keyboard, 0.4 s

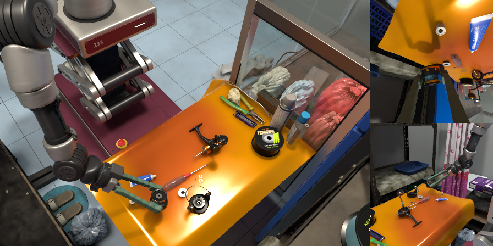R -47 821 315, 81 58 -13, -3 26 97, 51. Camera 909, 3 82 58, 100 -4 0

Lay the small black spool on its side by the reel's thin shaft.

> d8 r9 w20 k17 q18 j5 x10
